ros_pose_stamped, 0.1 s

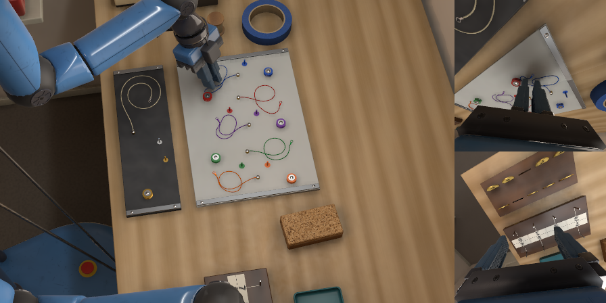R 481 -188 93, 0 0 -100, 0 100 0, 94. L 411 396 25, 26 -16 -95, 55 84 0, 12. Base. Camera 538 -501 1372, -5 47 -88, 100 7 -2
right_pose: {position: {x: 0.4814, y: -0.1876, z: 0.0928}, orientation: {x: 0.001, y: 1.000, z: 0.000, w: 0.000}}
right_gripper: {position: 0.0940}
left_pose: {position: {x: 0.4113, y: 0.3965, z: 0.0254}, orientation: {x: 0.282, y: 0.947, z: -0.042, w: 0.150}}
left_gripper: {position: 0.0121}
base: {forward: 0.0000, left: 0.0000, turn_left: 0.000}

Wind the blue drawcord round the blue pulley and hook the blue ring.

right_pose: {position: {x: 0.4814, y: -0.1876, z: 0.0927}, orientation: {x: 0.001, y: 1.000, z: 0.000, w: 0.000}}
left_pose: {position: {x: 0.4075, y: 0.3977, z: 0.0221}, orientation: {x: 0.281, y: 0.947, z: -0.042, w: 0.150}}
